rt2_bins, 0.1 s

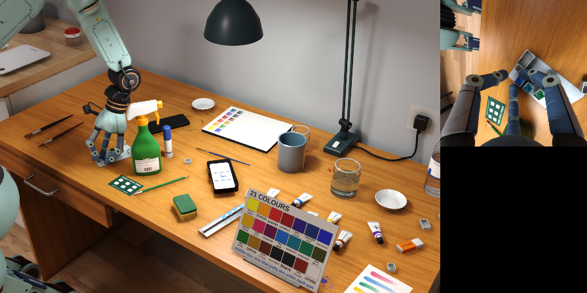R 317 -105 775, -39 14 -91, 86 -31 -41, 23, tips 0 -20 147, 17 10 147, -17 10 147. Base. Camera -486 -1078 1615, 68 47 -56, 56 -83 -1

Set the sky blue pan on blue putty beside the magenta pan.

0 128 128 128 128 128 128 216 128 130 128 126 127 128 130 127 128 128 128 128
